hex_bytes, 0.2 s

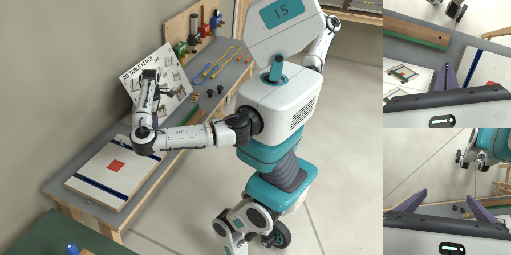R 362 673 1408, 0 100 -1, -69 0 -73, 128. L -162 881 1066, 0 100 0, -7 0 -100, 6. Base. Camera 965, 0 63 77, 100 0 0

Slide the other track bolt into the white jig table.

8008008008008008000007C99BC6D07F07F9890FFE800800800
